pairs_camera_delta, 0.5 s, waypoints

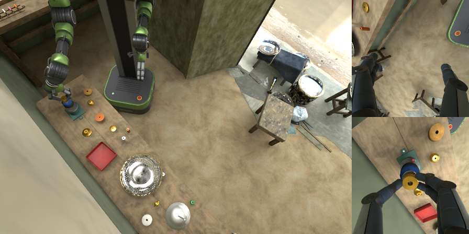R -642 -109 1128, -8 39 92, 92 -34 22, 25, tips 0 -23 144, 12 18 145, -12 19 146. L -219 -291 1276, -10 75 65, 0 -65 76, 126, tips 0 75 145, 12 -74 147, -12 -74 147. Base. Camera 1226, 9 -40 -91

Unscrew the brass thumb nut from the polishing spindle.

R: position x=+0 y=+0 z=-1 rotation rx=+4.1 ry=-21.5 rz=-48.3 grip=-13 thumb thumb_x=+0 thumb_y=+1 thumb_z=+0 index index_x=+0 index_y=+1 index_z=+0 middle middle_x=+0 middle_y=+1 middle_z=+0 | L: position x=+0 y=+0 z=+0 | base forward=+0 left=+0 turn_left=+0.0
